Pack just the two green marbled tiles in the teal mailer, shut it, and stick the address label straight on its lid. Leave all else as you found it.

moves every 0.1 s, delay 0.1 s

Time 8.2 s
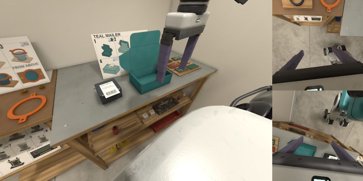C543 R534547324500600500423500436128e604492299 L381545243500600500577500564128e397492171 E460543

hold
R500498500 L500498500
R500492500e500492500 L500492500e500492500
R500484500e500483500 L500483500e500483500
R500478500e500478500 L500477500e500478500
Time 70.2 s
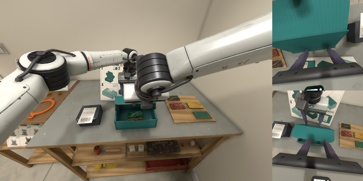C536 R508576328496582557600500507054e577490273 L493598364500600501400500493083e444525308 E508536

R500523498502500500500 L500503498
R500523500502500500500 L500503498
R500523502 L500503498
R500523504501500500500 L500503498
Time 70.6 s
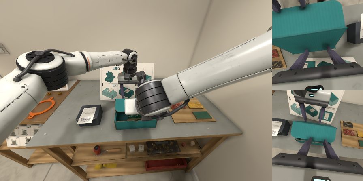C536 R508585327496580560600500507054e573492276 L493598363500600501400500493083e443525308 E508536

R500522508 L500503498
R500521510e491512509
R499520512 L500503498
R499518513 L500503498
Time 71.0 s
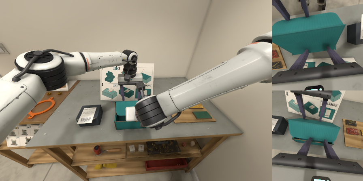C536 R507595329496579561600500507054e570498280 L493599362500600500400500493083e442525308 E508536

R499514510 L500504497
R500509504 L501505497
R500505500 L501506496
R500504497 L500507496499500500500
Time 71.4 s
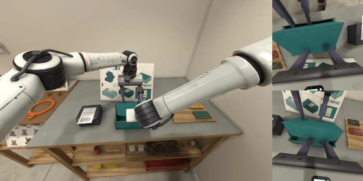C536 R507601333496579561600500507054e569502283 L494600361500600501400500493083e441525308 E508536

R501504497 L500508496
R500503497 L500509496
R500502496 L500509496
R500501495 L500509497
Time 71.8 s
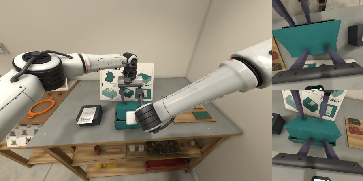C536 R507603331496579561600500507054e568503283 L494602360500600500400500493083e440525308 E508536

R501497491 L500509498
R501494486e499491495 L500509498
R501492482 L500509499
R501490480 L500509499
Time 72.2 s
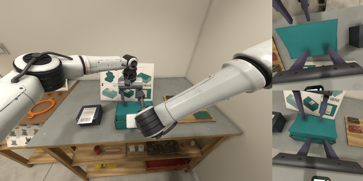C536 R508602327496579561600500507054e569501282 L494604359500600500400500493083e440526308 E508536

R502491483 L500510500
R501494488 L500510500
R500498494 L500508501
R500500498 L500506501
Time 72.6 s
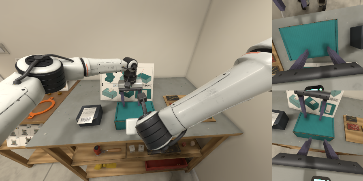C536 R508598319496579561600500507054e569498280 L494607359500600500400500493083e440528308 E508536

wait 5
R500501501
hold
hold
hold
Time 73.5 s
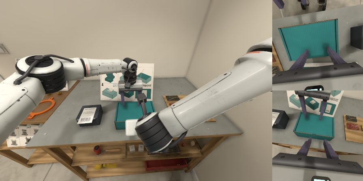C536 R508598319496579561600500507054e569498280 L494607359500600500400500493083e440528308 E508536

L499498499500500499500
L497491497500499498500
L493484494501497495500
L488482489502496491461
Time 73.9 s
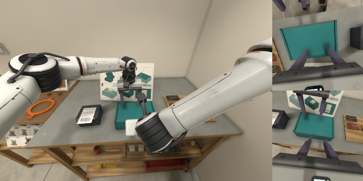C536 R508598319496579561600500507054e569498280 L493605357502600500400502492083e437526308 E508536

L483489484502495487500
L479498481502493485500e440498483
L478502480503492485500e439503477
L478503478503493485500e442508473
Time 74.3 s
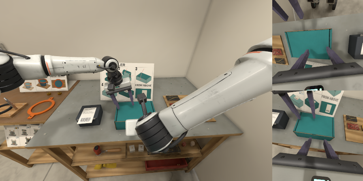C536 R508598319496579561600500507054e569498280 L485601350522597506404522483067e415523302 E508536

L479503478502493484500e445511468
L478503478502493484500
L478502479502493484500
L478502479502493484500
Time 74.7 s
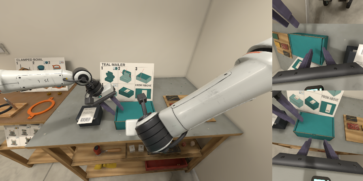C536 R508598319496579561600500507054e569498280 L475602340543589515415546475044e390528288 E508536

L477502479503493485500
L477501479503493485500
L477501481502493484500
L476502483502493484500
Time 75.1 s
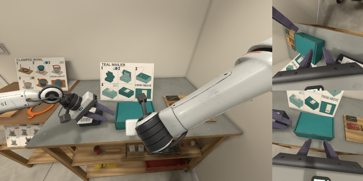C536 R508598319496579561600500507054e569498280 L465603331561575525432566469044e372537266 E508536

L474503485502493485500
L473503488503493485500
L473503490503493484500
L471504491503493484500
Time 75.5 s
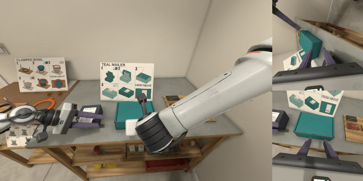C536 R508598319496579561600500507054e569498280 L453604325574557535453581465044e365541244 E508536

L471503491503493485500
L472502491503493485500
L472502491503493484500e501507478
L471502492504493484500e501504484
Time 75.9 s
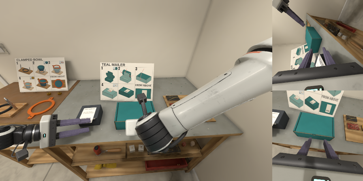C536 R508598319496579561600500507054e569498280 L440605321581537546478591465044e364544229 E508536

L474502492503494486500e501503490
L478501494503495489500e500500497
L485501496502496492500e500499501
L492501498501498496500e500500502
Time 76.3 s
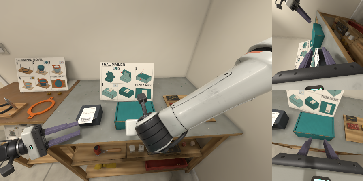C536 R508598319496579561600500507054e569497280 L429606317581519555500595468044e364544224 E508536

L496499499501499498500e500499503
Le499496503
hold
hold
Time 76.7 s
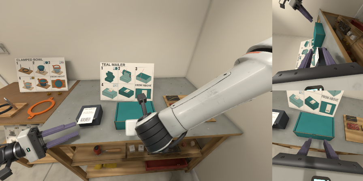C536 R508598319496579561600500507054e569497280 L428606317581516557503595469044e364544225 E508536

L500500500
hold
L500500501
L502500505
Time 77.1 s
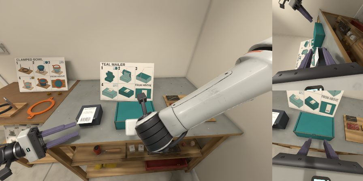C536 R508598319496579561600500507054e569497280 L428606317581516557503595469044e364543225 E508536

L504500509
L506500513e499497517
L507500517e499494523
L508500518
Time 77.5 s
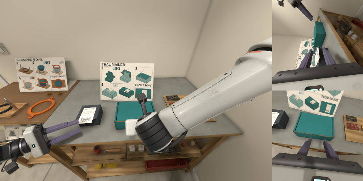C536 R508598319496579561600500507054e569498280 L430606322581515556503595469044e364543230 E508536

L507501516
L505500512
L503500507
L502500504
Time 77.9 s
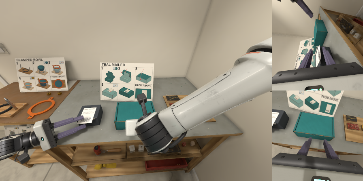C536 R508598319496579561600500507054e569498280 L432606328581516556503595469044e364543238 E508536

L501500501
hold
L499500500500500500460
L500500500500500500460
L500500500500500500460
